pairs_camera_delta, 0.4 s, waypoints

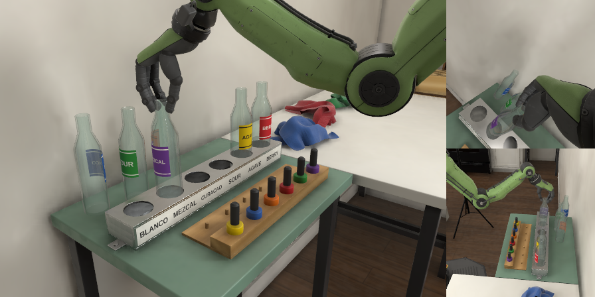R -112 -79 688, 1 92 38, -90 -16 41, 18, tips 15 29 124, 21 62 125, 4 63 126, -13 56 122. Base. Camera 1237, -1 -92 -38

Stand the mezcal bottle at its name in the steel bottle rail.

position x=+4 y=+24 z=+5 rotation rx=+3.7 ry=-5.8 rz=-3.9 grip=-15 thumb thumb_x=+1 thumb_y=+15 thumb_z=-4 index index_x=-1 index_y=-11 index_z=-4 middle middle_x=+0 middle_y=-7 middle_z=-3 ring ring_x=+0 ring_y=+1 ring_z=+0 | base forward=+0 left=+0 turn_left=+0.0
